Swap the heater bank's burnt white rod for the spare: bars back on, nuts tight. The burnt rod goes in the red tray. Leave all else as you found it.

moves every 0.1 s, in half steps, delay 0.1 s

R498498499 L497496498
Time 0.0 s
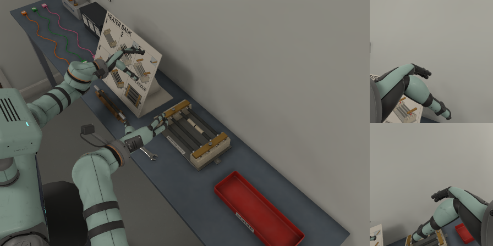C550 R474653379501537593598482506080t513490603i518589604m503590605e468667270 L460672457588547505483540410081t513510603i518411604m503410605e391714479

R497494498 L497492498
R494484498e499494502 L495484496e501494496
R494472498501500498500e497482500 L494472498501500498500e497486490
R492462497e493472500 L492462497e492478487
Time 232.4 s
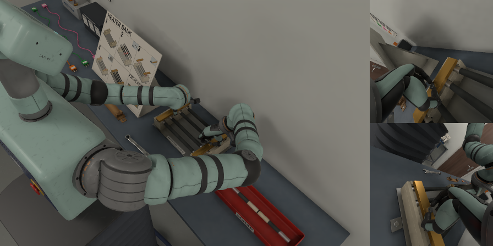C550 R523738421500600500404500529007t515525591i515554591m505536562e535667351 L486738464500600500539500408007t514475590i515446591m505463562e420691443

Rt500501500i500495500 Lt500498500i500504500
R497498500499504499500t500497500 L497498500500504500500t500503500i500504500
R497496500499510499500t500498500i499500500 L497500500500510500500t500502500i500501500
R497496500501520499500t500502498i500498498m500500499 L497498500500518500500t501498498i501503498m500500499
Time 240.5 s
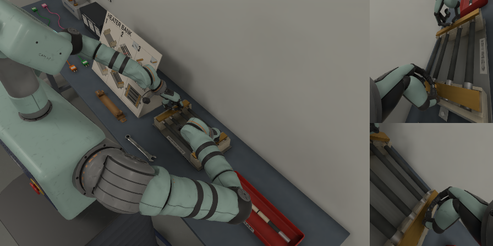C550 R524738420500600501575499566003t515528590i516549592m506538553e530683333 L487738465500600500400500498003t514472590i516451592m506462553e399661476

R496506496t500501499i500498499 L497494497500498500500t500499499i500502499
R497506494497492500500t500499500i500501500 L499494499500492500500t500501500i500499500
R497504494497484500500t500498500i500501500 L497496500500484500500t500502500
R500498497500466500500t500497501i500502500e522472491 L497496500499470501500t500503500i500498499
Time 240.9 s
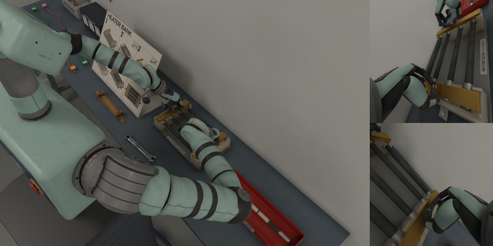C550 R523738420500600500573500569004t515527590i515550592m506538553e530683333 L487738465500600500400500494003t514472589i516449593m506462553e398662476

R500496500500446500500t500497500i500502500 L499496501500450500500t500504500i500498499
R503496500499424501500t500496501i500504500 L499496499501430499500i500497499e499546482
R504494502499408501500t500498500i500504500 L497496497501416499500i500497500
R503492503500410500500 L497498497501418499500i499497500m500500502
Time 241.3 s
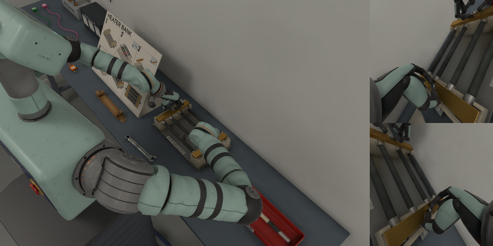C550 R523738420500600500542500591008t515524590i515553592m506538553e536674330 L487738465500600500408499461008t514475589i516447592m506462553e397669474

R498492504501420501500i499502500m500499504e528418537 L497498497503428500500t500501501m500501505
R496494504500426503500t499500500m500499506e522410556 L497498497501432501500i498499500m500500505
R500494503500432500500m500499507e511438547 L497498497503436500500i499500500m500500505
R497494503500436497500m500500505e496504520 L497500497503438500500m500500505
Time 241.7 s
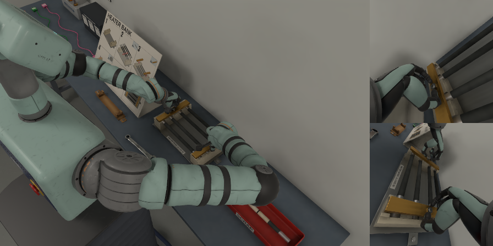C550 R523738421500600499480500598010t515523590i515556592m506537556e542657337 L486738465500600499444499417010t514476590i515444592m506463557e402678467

R490494501500434500500m500500504 L497500497501438501500
R490494498500428503500 L497498494501434501500
R494498497500416503500 L497498494503424500500e553528443
R497500497501414501500 L497498497501422501500
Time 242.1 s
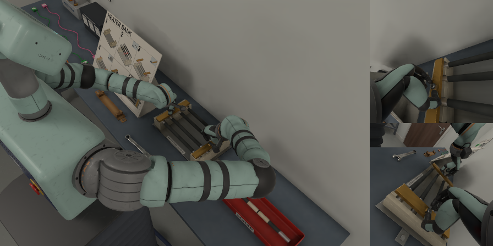C550 R522737421501600500434501575010t514523590i514556592m506536562e540661340 L486738464500600499490499401010t514477590i515444592m506463562e410686457

R497500500500430500500 L499498499501436501500
R499498501499452499500 L499498499501456501500
R497498500499478499500 L496498498500478500500t501500500
hold
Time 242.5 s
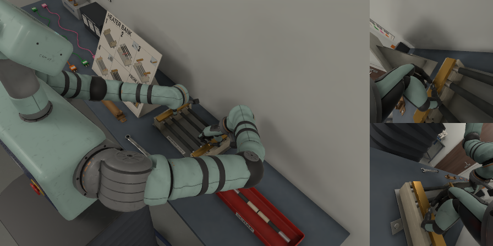C550 R523738421499600501405499530010t514523590i514556592m506536562e536666351 L486738464500600499539499408010t514477590i515444592m506463562e420690445

L497496497
hold
hold
hold
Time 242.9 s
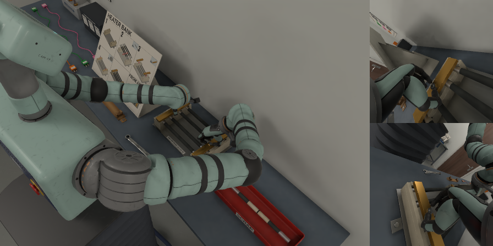C550 R522738421500600500404500529010t514523590i514556592m506536562e536666351 L486738464500600499539500408010t515477590i515444592m506463562e421690445

R499498501 L499496501
R499498501 L499496501
hold
hold
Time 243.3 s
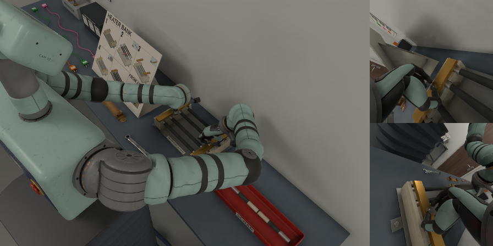C550 R523738421500600500404500530010t514523590i514556592m506536562e535666351 L486738464500600499539500408010t515477590i515444592m506463562e421690445

R497498500t500504500i501495499 Lt500496500i500504500
R497500500t500505500 L497494500t500495500i500505500
Ri500495500 L497496500500502500500i500505500
R499498499500502500500t500498500i500495500 Li501505500
R497496500500508500500 L496498498501506499500t500503500i501505500
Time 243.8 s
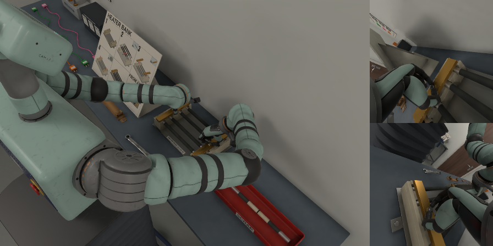C550 R523738421500600500405500530004t514526590i515551591m506536562e535666351 L487738464500600499539500408004t515473591i515449592m506463562e421690446

R497496500500514500500i501495500 L496498498500512500500t500502499i500501499
R497496500500522500500t500502499i500498499 L496500498500522500500t500498498i500504497m500500499
R499496499500534500500t501506498i501496497m500500498 L499500499500532500500t500493497i501507496m500500497
R500496497500546500500t501509496i501493495m500500497 L499498499500542500500t500495498i501505497e474482540
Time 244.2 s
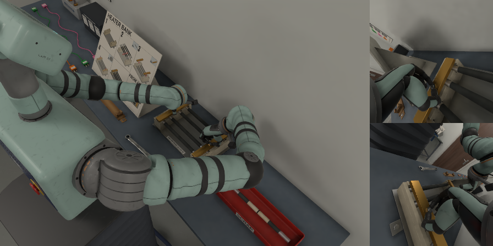C550 R522738421500600500412500547004t514525590i515548591m506536562e537666347 L486738464500600500523500403004t515473589i515451591m506463561e417689449

R500496497500556500500t501505498i501496497 L499498499500552500500t500498500i500503499m500500497
R497494497500568500500t501505498i501495497m500500497e518472464 L497498500500562500500m500500497
R497494497501574499500t500506498i501494497m500500497 L497496500499566499500t501498499i501504498
R499494499501574499500t501507497i502493496 L497496500497566500500t501497499i501505498m500500497
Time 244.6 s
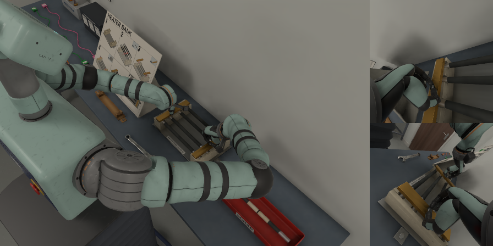C550 R523738421501600500445501583003t514526590i515548591m506537558e541660339 L486738465500600501477501403004t515473590i515451591m506463557e408684460

R500494497500570500500m500500497e509476489 L497496500497564500500t501496498i501506497
R499496496500570503500t502509497i502491496e494536462 L499496501499566499500t500495498i501507497m500500498
R500498494500580500500m500500497 L500496500499574499500t500494497i501508496m500500498
R503498494500588497500 L500496500500580500500m500500498e470452538
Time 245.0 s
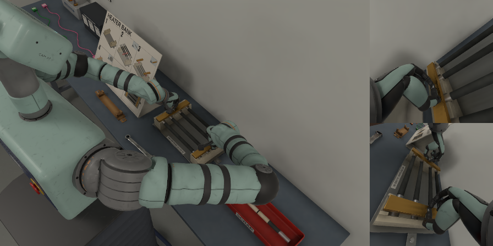C550 R524738421499600499499501600002t514527590i518548592m506537555e541664333 L487738465500600500431500428003t514473589i515451591m506463555e400676469

R500500494503586497500i499491495m500501498 L499496501499576499500t502491497i502509496m500499498
R497502494503580497500 L499496501499570499500
R496502496500570497500 L499496501499562499500
R496502496500558497500 L499498499497552500500
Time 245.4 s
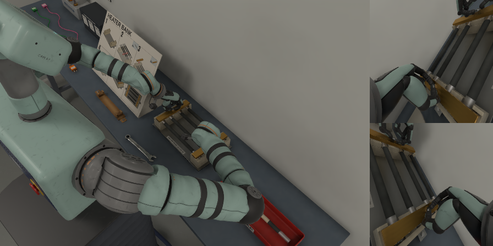C550 R524738420499600500556500583003t515527590i515548592m506538553e534678331 L487738465500600500403500475003t515472590i516451592m506462553e397666475

R496502496499548499500 L499498499499542501500
R496504496499536499500 L499498499500530500500e518466508
L499498499500514500500
R497502497500504500500
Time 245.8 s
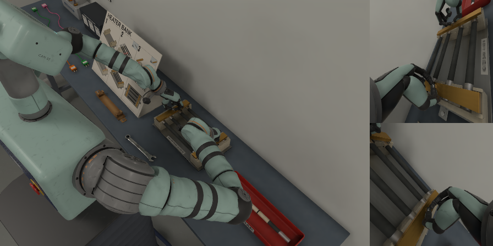C550 R524738420500600500575500566003t515527590i515548592m506538553e530684333 L487738465500600500400500497003t514472590i517451592m506462553e399660476

hold
L496498498500500500500
hold
R496504498t500505498i501494497 Lt501496498i500507497
Rt500501500i500499500 L499496499t500499500i500501500
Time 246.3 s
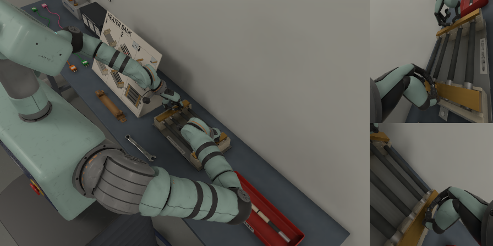C550 R524738420500600501576500565003t515527590i515548592m506538553e530684333 L487738465500600500400500498003t514472590i516451592m506462553e400659477

R496506498499498499500t500499500i500501500 L497494500500496500500t500501500i500499500
R496504498499496499500t500498500i500502500 L497496500500492500500t500502500i500498500
R497502497499492499500t500497500i500502500 L497498500500486500500t500503500i500498500
R499500499500488500500t500497500i500503500 L499496499500476500500t500504500i500498500
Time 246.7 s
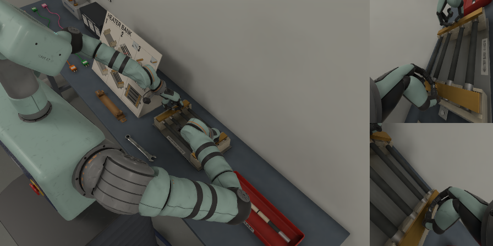C550 R523738420500600500573500568006t515526590i515550591m506538553e530684333 L487738465500600500400500492006t514473590i516448593m506462553e399661476

R499498499500482500500t500496500i499505500 L499496499500462500500i500496499
R499498499500472500500t500498500 L499496499501444499500
R500498500500464500500i499504500 L497496500501426499500i499497499m500501504
R500496500500460500500i499503501 L497498497501414499500m500502506
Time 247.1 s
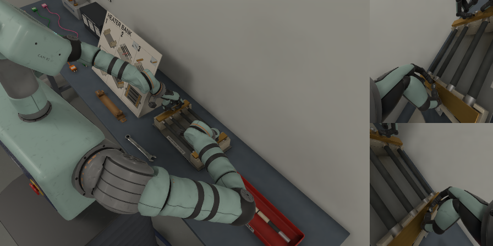C550 R523738420500600501558499581011t515523590i515554591m506538553e533680331 L487738465500600499412499452010t514476590i516445592m506462553e397670473

R501496499500458500500 L496500496503408500500i499500500m500501507e534552460
R500496500499460501500 L497500497503412500500i499500500m499500505
R499498499499464501500 L499500496501422501500m499500504
R499498499500472500500i500500501 L499500496501440501500
